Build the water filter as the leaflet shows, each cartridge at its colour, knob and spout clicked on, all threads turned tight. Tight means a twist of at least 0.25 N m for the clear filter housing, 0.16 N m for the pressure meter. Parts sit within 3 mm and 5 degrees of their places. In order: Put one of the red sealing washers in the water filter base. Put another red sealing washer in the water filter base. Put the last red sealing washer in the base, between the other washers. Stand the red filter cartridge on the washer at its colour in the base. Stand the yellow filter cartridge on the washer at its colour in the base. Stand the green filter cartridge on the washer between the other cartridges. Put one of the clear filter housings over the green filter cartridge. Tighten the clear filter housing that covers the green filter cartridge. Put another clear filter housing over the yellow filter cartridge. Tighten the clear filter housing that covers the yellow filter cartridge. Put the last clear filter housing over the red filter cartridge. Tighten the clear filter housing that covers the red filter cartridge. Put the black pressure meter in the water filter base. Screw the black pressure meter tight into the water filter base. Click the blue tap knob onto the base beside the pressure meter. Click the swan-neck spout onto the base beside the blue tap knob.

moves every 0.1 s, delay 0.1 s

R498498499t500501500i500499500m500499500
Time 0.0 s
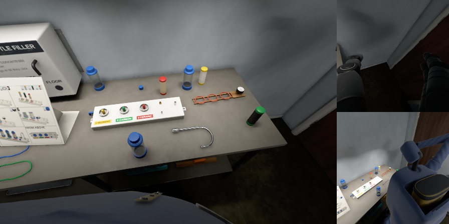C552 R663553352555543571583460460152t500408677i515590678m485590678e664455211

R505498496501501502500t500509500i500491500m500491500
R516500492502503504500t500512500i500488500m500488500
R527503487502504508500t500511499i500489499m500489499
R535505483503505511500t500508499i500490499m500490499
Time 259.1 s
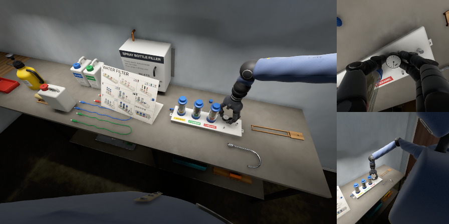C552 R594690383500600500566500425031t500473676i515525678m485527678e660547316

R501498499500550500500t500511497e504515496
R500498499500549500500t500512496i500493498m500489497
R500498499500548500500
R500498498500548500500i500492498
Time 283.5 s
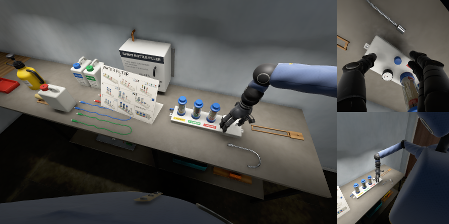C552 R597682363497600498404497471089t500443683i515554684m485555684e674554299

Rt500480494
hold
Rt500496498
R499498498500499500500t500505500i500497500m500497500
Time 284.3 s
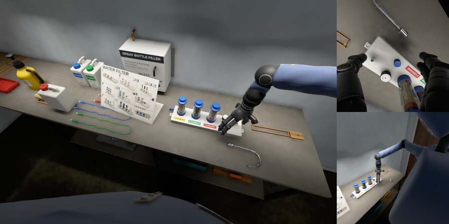C552 R598682361497600498408497461138t500419677i515580679m485580679e675553298

R506500490500485500500t500506500i500489500m500489500e506499491
R506501490501484500500t500506500i500488500m500488500e506497491
R506500490501484500500t500507500i500488500m500488500
R506500490501485499500t500507500i500489500m500488500
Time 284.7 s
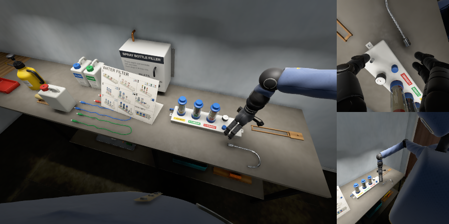C552 R601682356498600499422497438113t500429677i515564678m485564678e678551294

R506499490502485499500t500508500i500488500m500488500
R506500490502484499500t500508500i500488500m500488500
R507500490502485499500t500509500i500488496m500488495
R506500489502485499500t500509500i500488489m500488489
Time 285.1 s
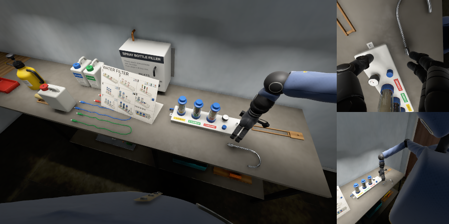C552 R605683352499600501438500421088t500438677i515550678m485549678e680551290

R506500489502485499500t500510500i500487483m500487483
R506500490502485498500t500510500i500489487m500489488
R506500490502484498500t500512492i500490493m500490493
R506500490502484498500t500512487i500490498m500490498e507496489
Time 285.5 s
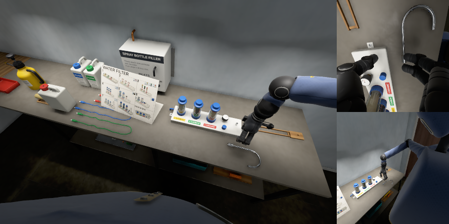C552 R608683348500600504459504409059t500451676i515533661m485533661e683550285

R506500490502485498500t500512484i500494499m500494499
R506499490502485498500t500511489i500495500m500495500
R506499490501485497500t500508495i500496500m500497500
R506500490501485497500t500506499i500497500
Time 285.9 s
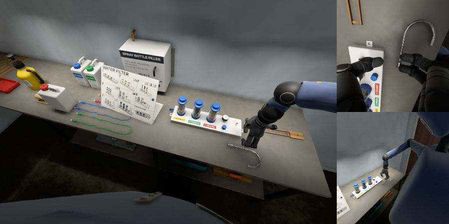C552 R611684344502600507479507403037t500466660i515525660m485525660e686549280

R506500490501485498500t500505500
R506500489501485498500t500506500
R506500490501484498500t500505499i500498499m500498499
R506500490500484498500t500503500i500499500m500499500
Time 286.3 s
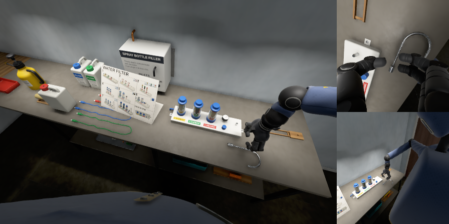C552 R614685340503599509505509401026t500474659i515523660m485523660e688549275

R506499490499485498500t500503499i500497499m500497499
R506499490499485498500t500500501i500501500m500501500e505497490
R506500490499485498500e505498490
R506500490499485498500e505500489
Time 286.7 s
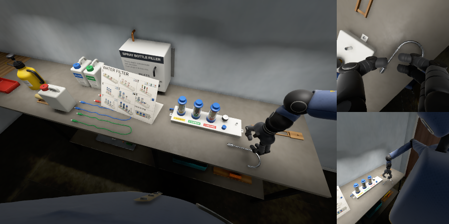C552 R618685336504599509529508405022t500477659i515521660m485522659e690549270

R507500490498485499500e505499490
R507500490498484499500t500500499
R507500490498484499500
R506500490497485499500
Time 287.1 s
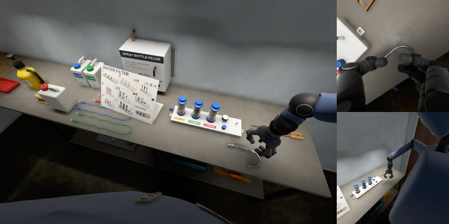C552 R621686331503600508551505414024t500476659i515522660m485523660e692547266

R506499491497485500500
R506500491498485500500
R506500490498485500500
R506500490497485500500e504505487
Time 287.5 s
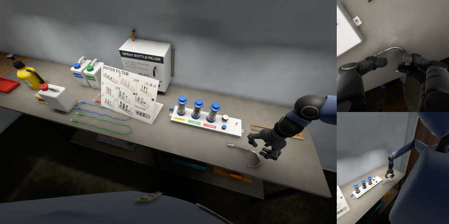C552 R624686328502600505568502426024t500476658i515522660m485523660e693547262

R506500490498484500500e506510483
R506500490498484500500e506509483
R507499490498485500500e504504486
R506500491498485500500e504500489
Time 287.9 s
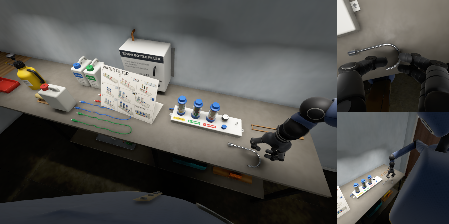C552 R627687323501600502585500447024t500476658i515522660m485523660e695550256

R506501490499485500500e504500487
R506501491499485501500
R505507491499487500500
R504511493500490500500
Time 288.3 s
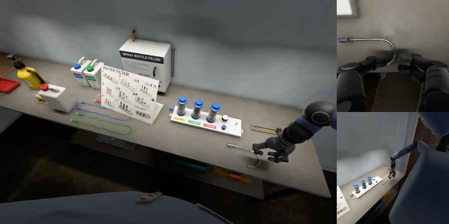C552 R631688320500600500595500468024t500476658i515522660m485523660e696550251

R501508496500495500500
hold
hold
R499499499500500500500
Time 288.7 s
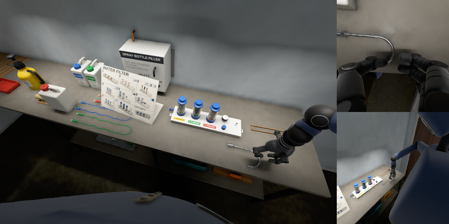C552 R631692318500600500597500474024t500476658i515523660m485523660e696552250

hold
hold
hold
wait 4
R499511501500498500500
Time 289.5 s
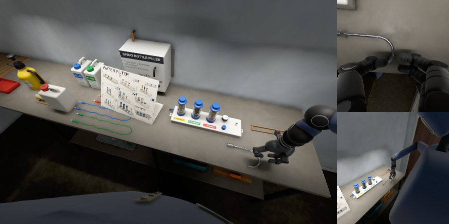C552 R631692318500600500597500474024t500476658i515523660m485523660e696552250

R500524503500497500500
R500530502
R499527501500499500500e496512511
R499520500
